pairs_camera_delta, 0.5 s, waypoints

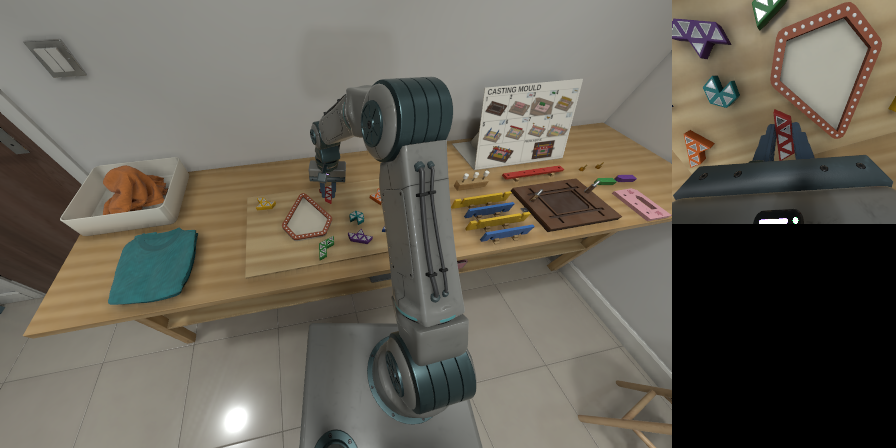R -26 -103 812, 0 61 79, -100 -3 3, 22. Camera 651, 0 -61 -79

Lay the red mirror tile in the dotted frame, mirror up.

position x=-64 y=+15 z=+1 rotation rx=-0.1 ry=-25.2 rz=-32.7 grip=-5
